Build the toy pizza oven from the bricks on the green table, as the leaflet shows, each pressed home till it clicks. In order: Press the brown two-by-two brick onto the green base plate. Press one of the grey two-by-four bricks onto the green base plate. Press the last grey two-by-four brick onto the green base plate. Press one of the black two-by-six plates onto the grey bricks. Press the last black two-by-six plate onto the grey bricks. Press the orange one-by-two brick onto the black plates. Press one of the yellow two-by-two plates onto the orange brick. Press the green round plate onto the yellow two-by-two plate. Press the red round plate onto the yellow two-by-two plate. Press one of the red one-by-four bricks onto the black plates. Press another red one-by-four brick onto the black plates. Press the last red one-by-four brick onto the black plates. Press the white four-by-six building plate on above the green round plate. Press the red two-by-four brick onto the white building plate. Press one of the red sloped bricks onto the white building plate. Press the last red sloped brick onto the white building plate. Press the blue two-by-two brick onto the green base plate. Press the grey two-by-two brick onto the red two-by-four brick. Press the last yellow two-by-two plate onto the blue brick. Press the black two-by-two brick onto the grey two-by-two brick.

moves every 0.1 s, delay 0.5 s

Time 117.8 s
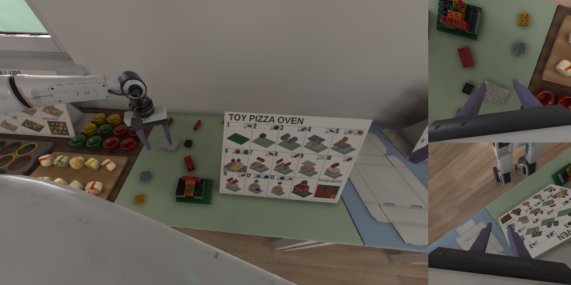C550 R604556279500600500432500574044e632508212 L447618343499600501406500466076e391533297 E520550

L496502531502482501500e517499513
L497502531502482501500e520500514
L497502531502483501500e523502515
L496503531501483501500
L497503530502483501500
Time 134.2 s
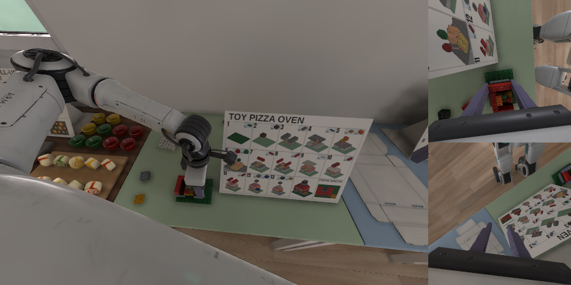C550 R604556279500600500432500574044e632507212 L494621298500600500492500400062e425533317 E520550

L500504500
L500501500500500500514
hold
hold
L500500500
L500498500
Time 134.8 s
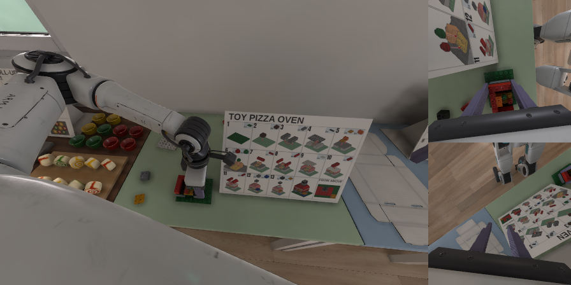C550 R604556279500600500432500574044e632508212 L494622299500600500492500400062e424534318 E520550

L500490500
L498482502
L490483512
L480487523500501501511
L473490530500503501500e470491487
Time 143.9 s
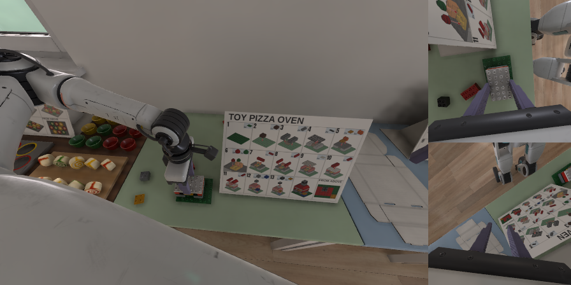C550 R604556279500600500432500574044e632508212 L483618299500600500492500400060e411532312 E520550

L499486508
L498488517500495500500
L497492526500489500517
L496495532500485500500
L496497534500483500500
L495502534500482500500
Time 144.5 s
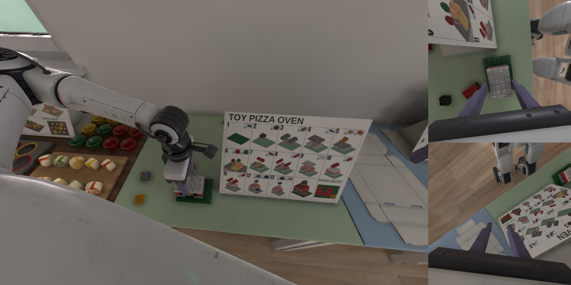C550 R604556279500600500432500574044e632507212 L483616300500600500492500400071e411531312 E520550

L494508532501483500500
L494514526501485500500
L495518518500488500500e504503502
L497519511500493500500e503503502
L499518506
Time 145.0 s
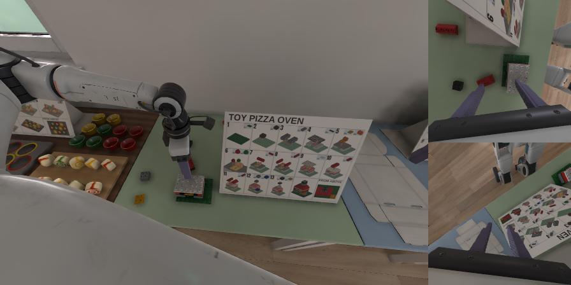C550 R604556279500600500432500574044e632508212 L481612316500600499517499401088e408530310 E520550

L499514502501500500500
L500507501
hold
L500501500
hold
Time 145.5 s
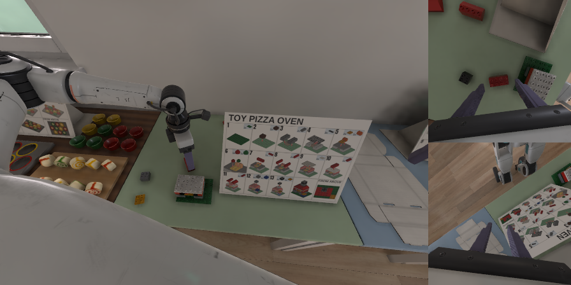C550 R604557279500600500432500574044e632508212 L479620327500600499538499407088e408533310 E520550

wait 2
L500504500500499500500
L500509500
L500514500
L500516500
L501512500
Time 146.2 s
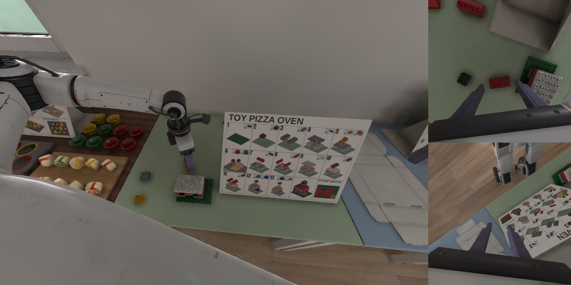C550 R604557279500600500432500574044e632508212 L478624327500600500538500407088e409534311 E520550

L501505500
L500501500
hold
hold
L500500500500500500463
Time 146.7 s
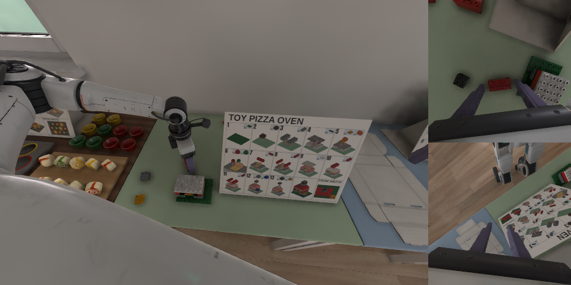C550 R604557279500600500432500574044e632508212 L478630327500600500539500408088e409537311 E520550

hold
hold
hold
hold
hold
L500495500
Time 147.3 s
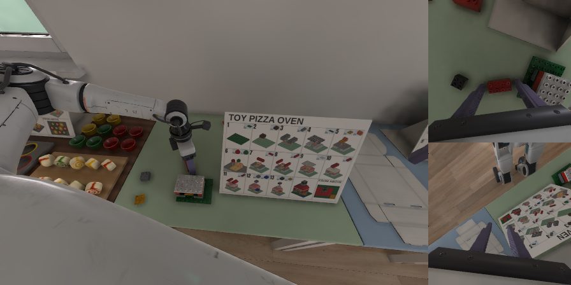C550 R604557279500600500432500574044e632508212 L479631327500600500539500408088e410537311 E520550

L500485499
L500476496500504500500
L501471491500509500500
L501470484500513501500
L502470477500516501500
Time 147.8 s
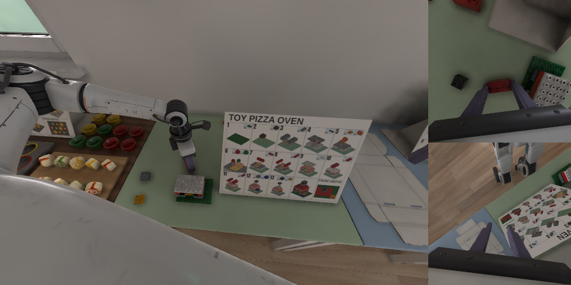C550 R604557279500600500432500574044e632508212 L478631327500600500539500408062e410537311 E520550

L504473469499518500500
L506479465499518500500e502488500
L507489464499516501500
L507499467499513501500
L506506474499509500500
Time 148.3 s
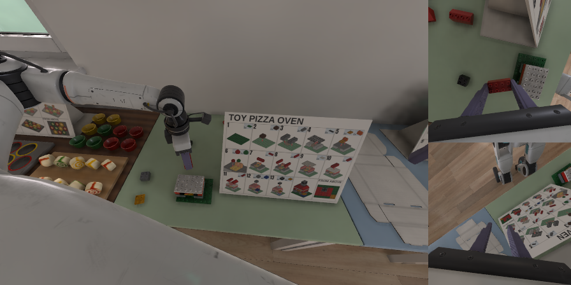C550 R604557279500600500432500574044e632508212 L479618323500600501527501404062e407532310 E520550

L504511481
L503511488
L501508495
L500504499
hold
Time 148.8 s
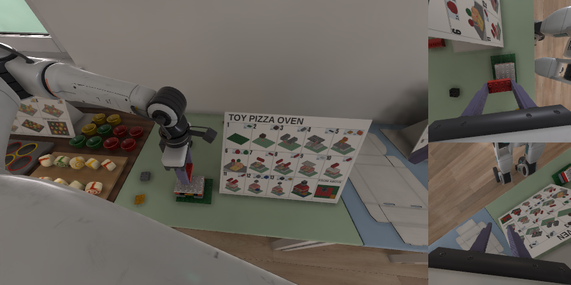C550 R604557279500600500432500574044e632508212 L482610304499600500494500400062e409528310 E520550

L500501501500501500500
hold
L500500500
hold
hold
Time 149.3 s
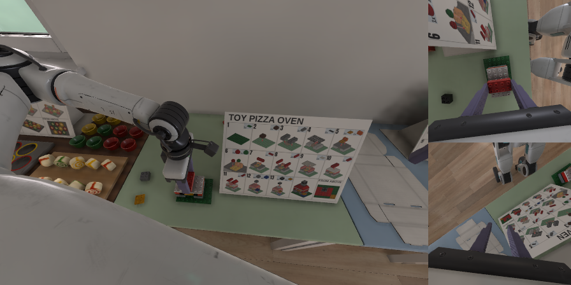C550 R604557279500600500432500573044e632508212 L483614299500600500493500400062e411530312 E520550

hold
L501502500500499500500
L501503500
L500504500
L500503500
L500503500
L500504500
L499507500
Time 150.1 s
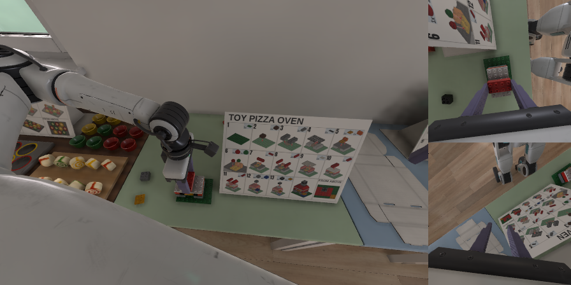C550 R604557279500600500432500574044e632508212 L483614299500600500492500400062e411530312 E520550

L499510500
L499513500
L499514500
L499515500
hold
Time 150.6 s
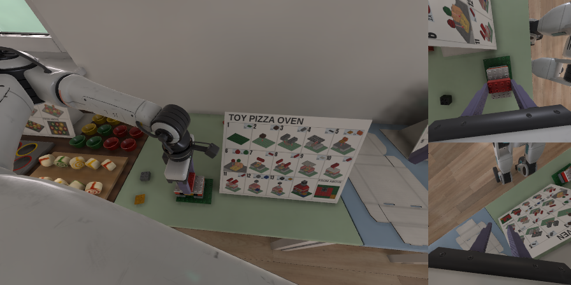C550 R604557279500600500432500574044e632508212 L484616300500600500493500400062e412531312 E520550

hold
L499507500
L499500500
L499498500
L500498500
hold
L501501501
